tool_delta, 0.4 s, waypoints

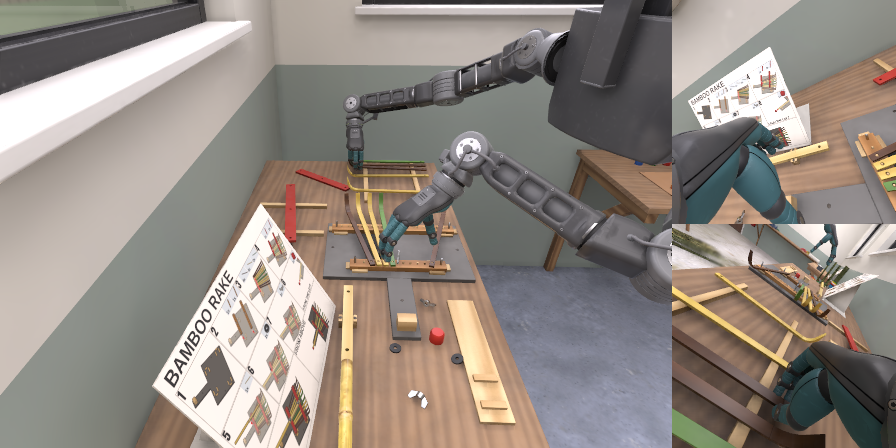R 82 635 1421, 1 100 0, -4 0 -100, 8, tips 15 35 124, 24 59 125, 6 58 125, -10 41 59. L 151 488 688, 0 100 0, 95 0 31, 96, tips 15 12 123, 21 -106 124, 4 -106 125, -13 -107 122. Base. Camera 650, 0 54 84, 100 0 0

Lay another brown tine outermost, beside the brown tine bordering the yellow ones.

R499509446499500505492t501515495i499493498m500492497r500501498 L500500500 B500500500
